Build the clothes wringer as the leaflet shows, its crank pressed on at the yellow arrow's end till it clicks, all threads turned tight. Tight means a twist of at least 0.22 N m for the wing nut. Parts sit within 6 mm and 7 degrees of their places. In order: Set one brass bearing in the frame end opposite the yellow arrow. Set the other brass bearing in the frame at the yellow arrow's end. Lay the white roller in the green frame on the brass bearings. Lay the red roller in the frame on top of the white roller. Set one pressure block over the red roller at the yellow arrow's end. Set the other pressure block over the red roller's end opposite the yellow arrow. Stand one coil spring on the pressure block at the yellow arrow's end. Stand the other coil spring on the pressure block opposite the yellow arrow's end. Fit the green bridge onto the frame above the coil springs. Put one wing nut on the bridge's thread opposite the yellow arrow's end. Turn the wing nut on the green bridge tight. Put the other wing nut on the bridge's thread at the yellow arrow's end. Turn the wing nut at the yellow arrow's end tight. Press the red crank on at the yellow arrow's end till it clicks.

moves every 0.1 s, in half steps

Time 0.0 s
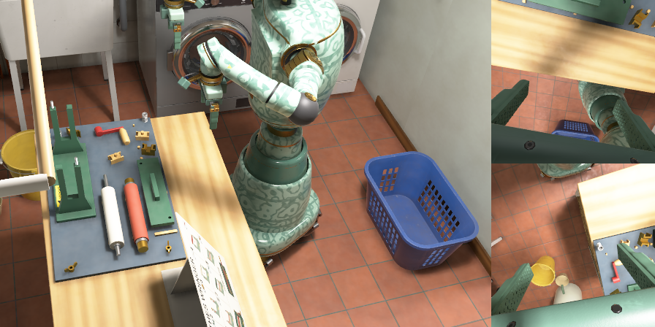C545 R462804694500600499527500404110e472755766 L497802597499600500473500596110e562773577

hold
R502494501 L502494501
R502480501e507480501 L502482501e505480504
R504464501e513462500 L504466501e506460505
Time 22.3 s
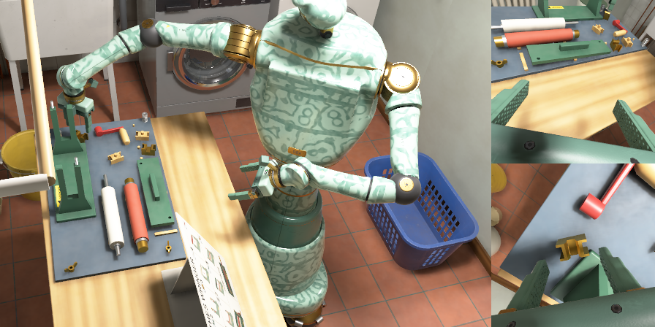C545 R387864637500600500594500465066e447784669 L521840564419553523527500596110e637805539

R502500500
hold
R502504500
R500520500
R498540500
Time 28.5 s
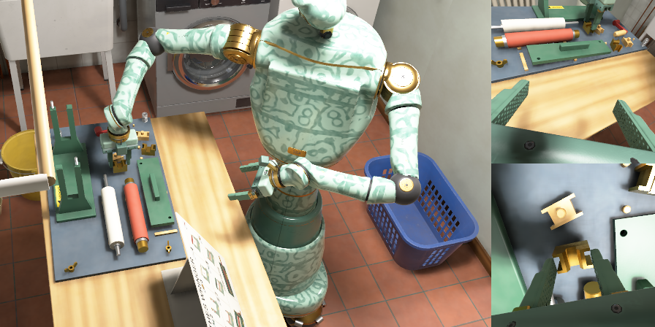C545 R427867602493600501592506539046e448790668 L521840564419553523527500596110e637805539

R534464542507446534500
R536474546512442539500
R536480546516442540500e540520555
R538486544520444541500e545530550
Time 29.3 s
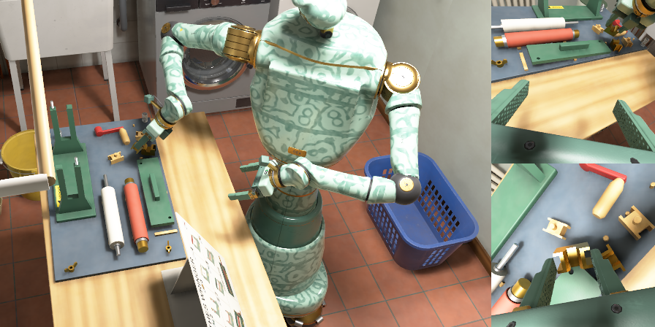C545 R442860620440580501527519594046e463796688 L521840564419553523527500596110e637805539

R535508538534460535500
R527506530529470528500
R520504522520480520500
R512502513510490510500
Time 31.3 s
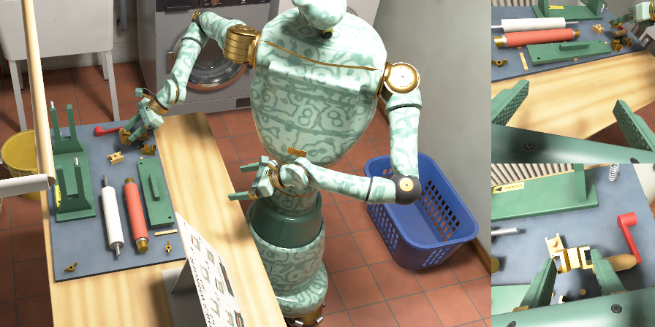C545 R428860629434569471458499591045e488794708 L521840564419553523527500596110e637805539

R450498506497468504500e515502505
R450498504497468505500e506502501
R452500505497470505500e498500500
R460508506497476505500e491500496
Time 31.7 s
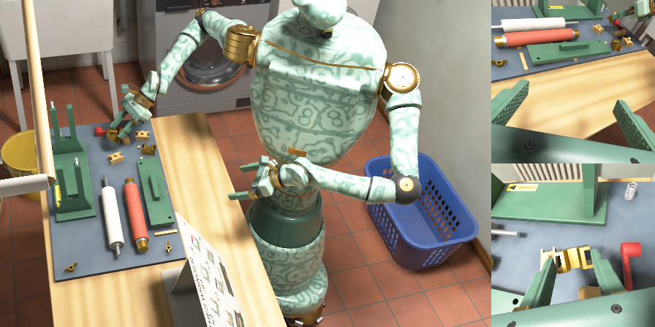C545 R419860630440567457441498580045e489794709 L521840564419553523527500596110e637805539

R469516504497482505500e483500492
R479524502499488506500e484504491
R489528502500492502500e490512490
R498532502e498518491
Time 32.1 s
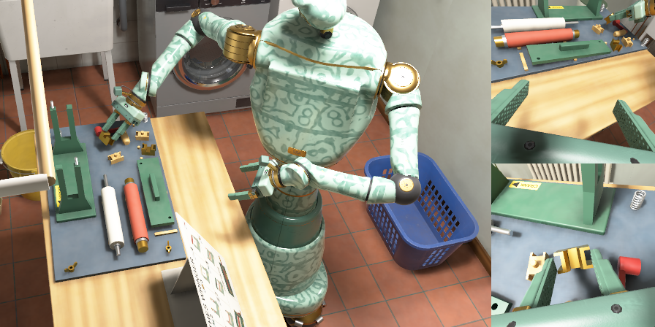C545 R412864631444565448431497572045e486795707 L521840564419553523527500596110e637805539

R500532502
R500520500
R502506500
hold
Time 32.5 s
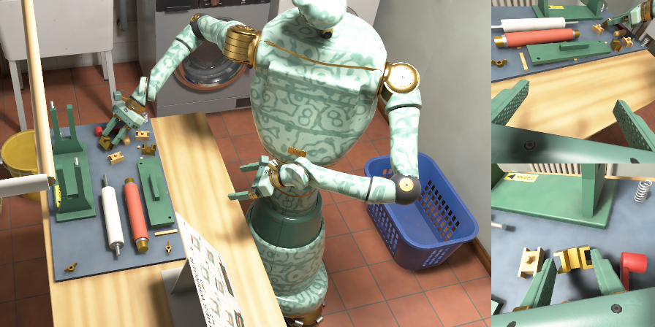C545 R412869631444565448431498572045e486798706 L521840564419553523527500596110e637806539

hold
hold
R496504499504498493500
R493508496510498482500e446458487
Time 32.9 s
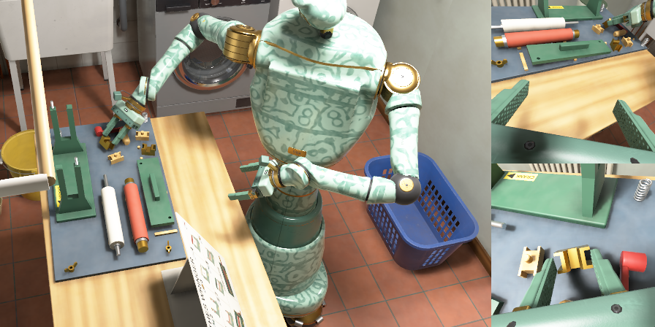C545 R412869631445566449430498572045e484796705 L521840564419553523527500596110e637806539

R491508494515500477500e445466481
R491504494521500476500e453476478
R495502495523500476500e454480474
R495502495523498476500e453482470
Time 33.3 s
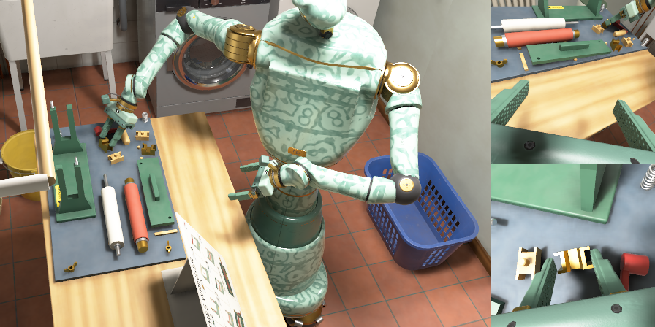C545 R411871630457579457430501571046e473790701 L521840564419553523527500596110e637805539

R493504494523500476500e454486466
R493504494523500476500e455490462
R495504495523500478500e461494463
R495502495518500481500e470502467
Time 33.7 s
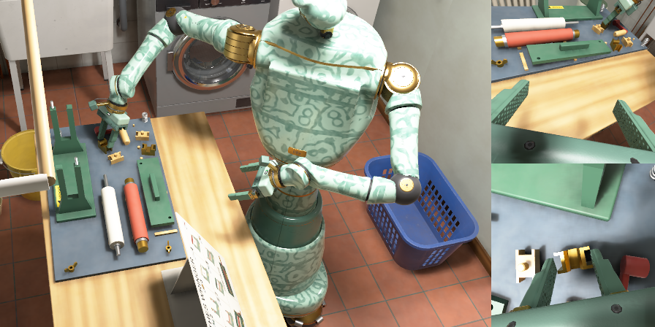C545 R409871628474593473430501571046e464787694 L521840564419553523527500596110e637806539

R496502497510500490500
hold
hold
R500500500500500500516
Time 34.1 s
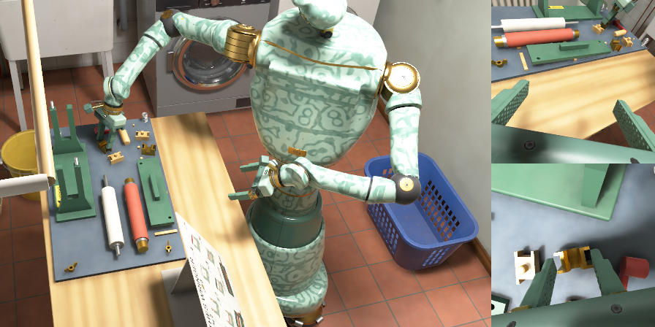C545 R409872628478595477430501571045e462787691 L521840564419553523527500596110e637805539

hold
hold
hold
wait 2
R505476505502504500500e518514514
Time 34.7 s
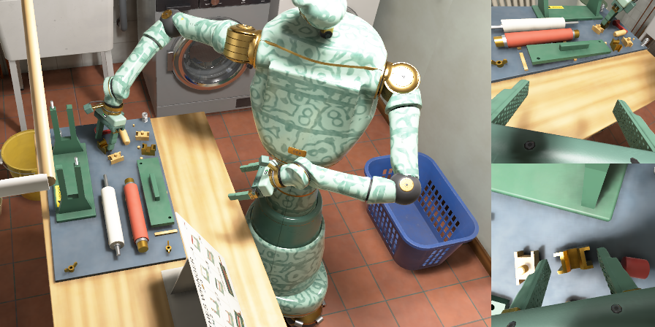C545 R409872628479595477430502571061e461787691 L521840564419553523527500596110e637805539

R510456510504510501500e532524525
R510460510508530502500e526536511
R505476505513552505500e510542490
R500486498516566509500e489526475
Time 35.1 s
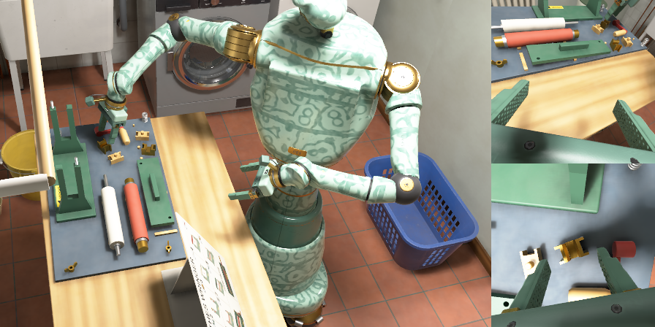C545 R411865629474596487446497584061e466794693 L521840564418553523527500596110e637805539

R496492497518570514500e468502465
R496494497515570517500e459490459
R498494498512568523500
R501496496511568527500
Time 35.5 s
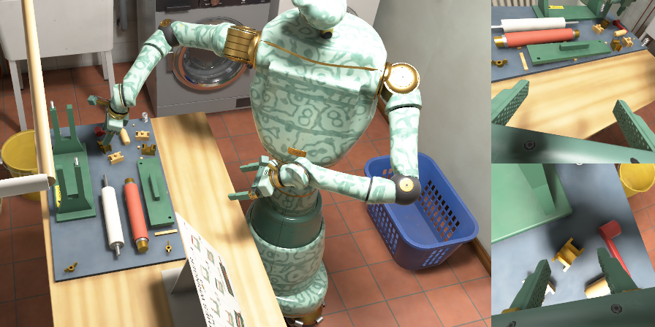C545 R410863629463592513493484598061e459794686 L521840564419553523527500596110e637806539

R501496496510566531500
R499496496507564534500
R499494496505562538500e459482430
R499492496501558543500
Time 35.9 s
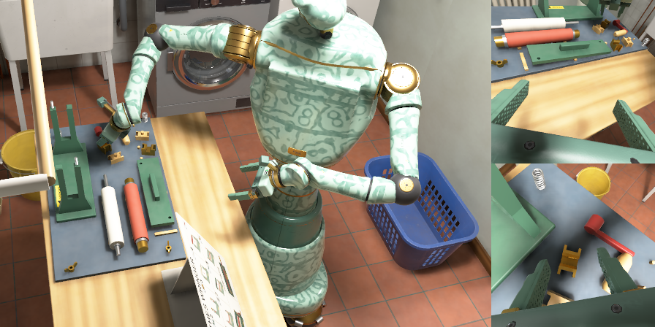C545 R410863628454580538542482589061e450790672 L521840564419553523527500596110e637806539

R498492498501554545500e484520440
R500494498500544539500
R503496496500532531496
R502498498500516518500
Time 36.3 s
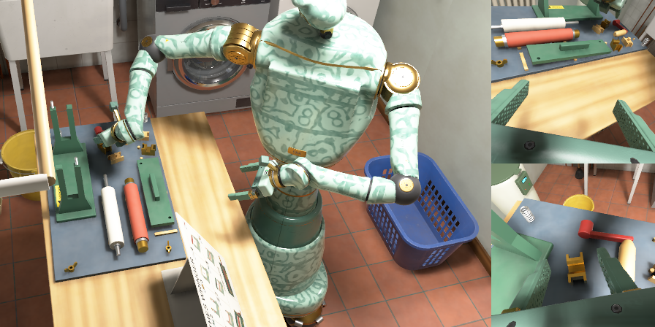C545 R410862627448567553569496572061e449796663 L521840564419553523527500596110e637806539

hold
hold
hold
hold
hold
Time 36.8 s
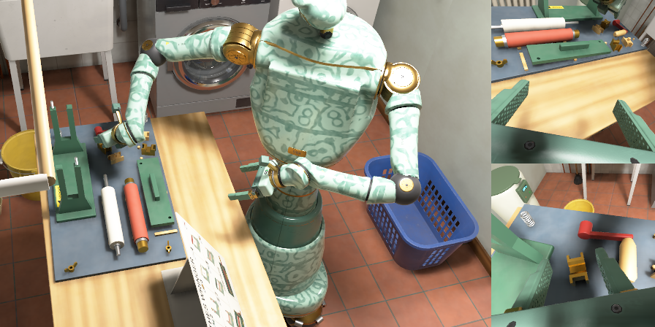C545 R410862627447564556572500569057e449798662 L521840564419553523527500596110e637806539

R500520498
R500542498498500500500
R500552498
R500548500
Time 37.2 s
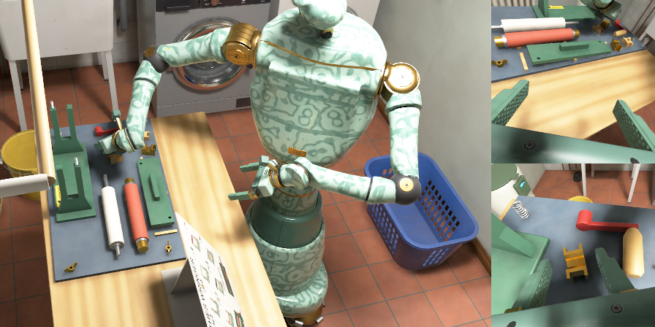C545 R410868627447564556573500569057e451803661 L521840564419553523527500596110e637806539

R502540500
R502532500
R502518500
R500506500
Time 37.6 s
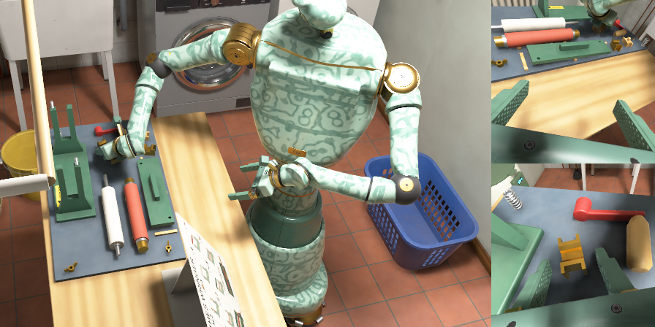C545 R410875627447564555573500569057e453808660 L521840564419553523527500596110e637806539

hold
R500498500500500500460
R502498500500500500460
R500498500500500500460
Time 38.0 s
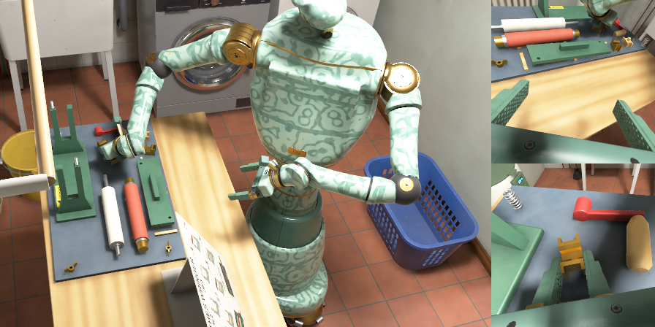C545 R410875627447564555572500569027e453808660 L521840564419553523527500596110e637806539

R500500500
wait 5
R500502502
hold
hold
hold
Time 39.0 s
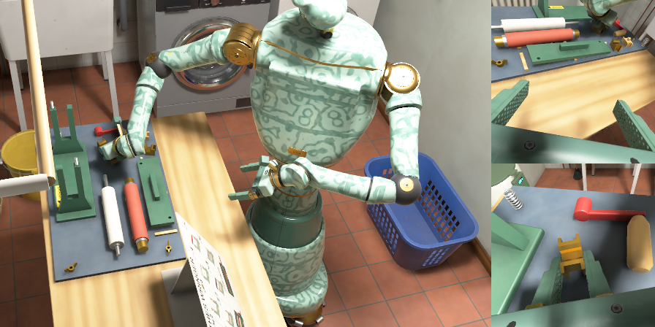C545 R410875627447564555572500569027e453808660 L521840564419553523527500596110e637806539

R500478500
R500452500
R498428502498496498500
R498418502499490496500
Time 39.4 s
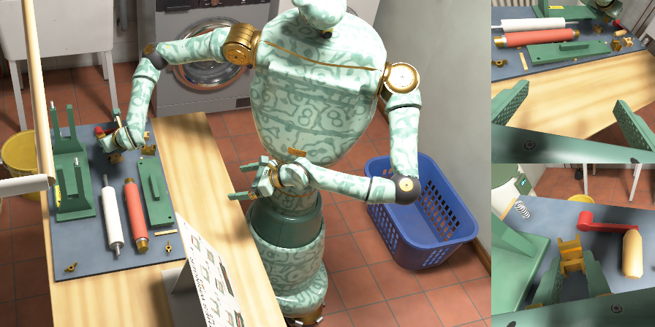C545 R410865627447566553571500571027e451801662 L521840564419553523527500596110e637806539

R498416500497482493500e470406525
R499420494498474491500e490436537
R500418490496468491500e521492559
R498406491496462491500e542526576
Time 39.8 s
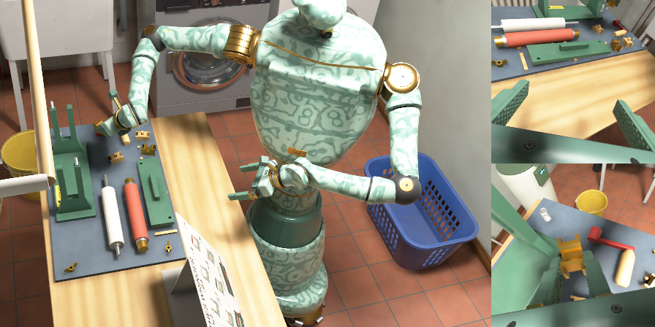C545 R410851625443571542558498582027e449789671 L521840564419553523527500596110e637805539

R495394495495458493500
R491388494496454497500
R486390491496450501500
R478392489497448504500
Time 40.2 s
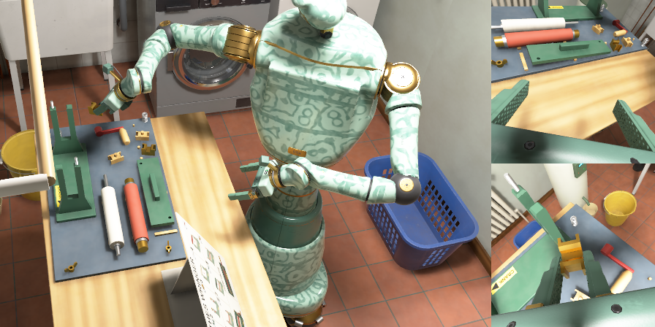C545 R408827624435574516524501597027e459795684 L521840564419553523527500596110e637805539

R459408490499448506500
R431438486500448510500
R409466484499452514500
R405484485499458514500
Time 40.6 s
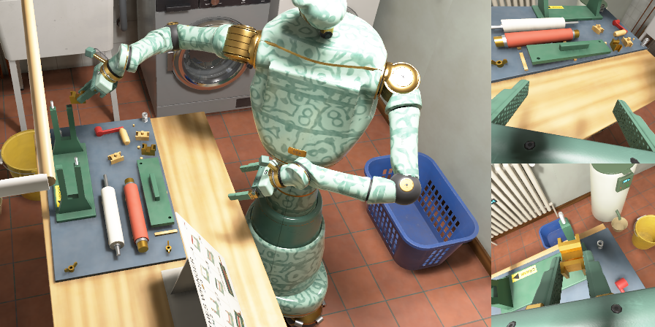C545 R393816621429570491489501599027e463798688 L521840564419553523527500596110e637805539

R417492487499464514500
R436494491497472514500
R458494496498482510500
R480496498499492506500
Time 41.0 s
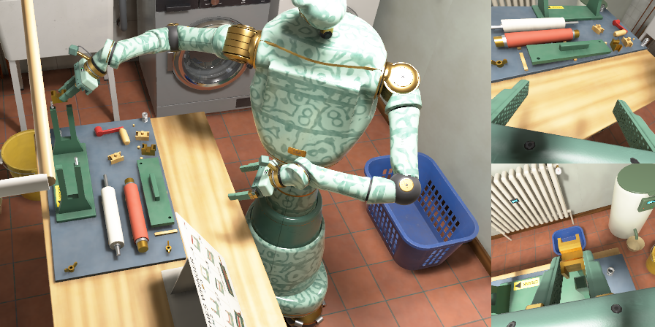C545 R381815619427565478472500596027e463799687 L521840564419553523527500596110e637806539

hold
hold
hold
R504516501500500498500
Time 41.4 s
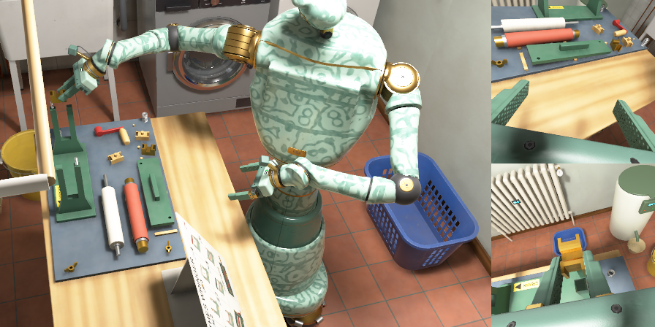C545 R381815619427564478471500596027e463799687 L521840564419553523527500596110e637805539

R506530501502498498500
R504532503
R502528502
R502524500
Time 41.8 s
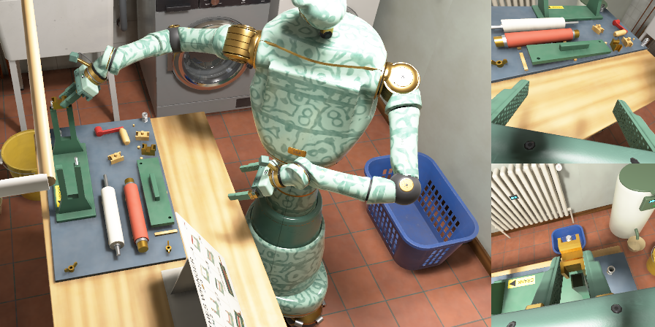C545 R381822619427565478471499596027e464800688 L521840564419553523527500596110e637805539

R502526500
R502530500
R502540500
R502554500
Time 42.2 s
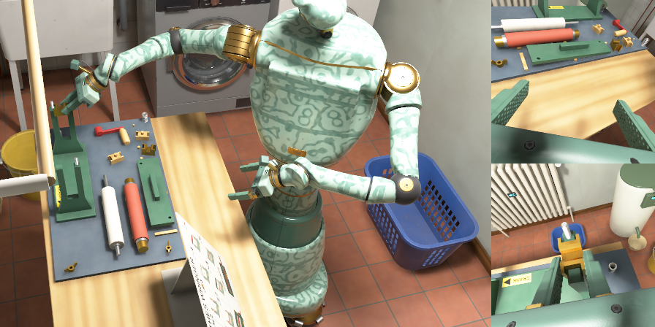C545 R381830619427565478471499596027e466802688 L521840564419553523527500596110e637805539

R502568500
R502578500
R502578500
R502570500e512528490
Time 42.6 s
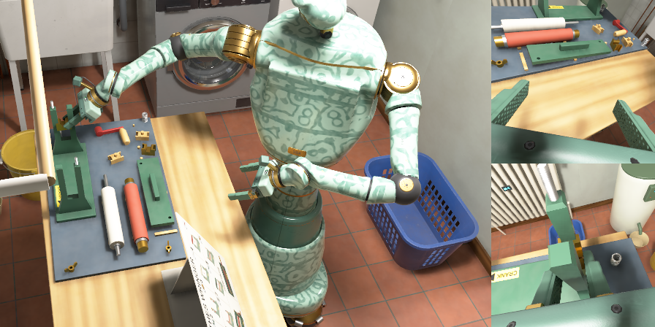C545 R381846619427565478471499596027e468807686 L521840564419553523527500596110e637805539

R502558500e512524490
R502542502e508518491
R502528502
R502522500
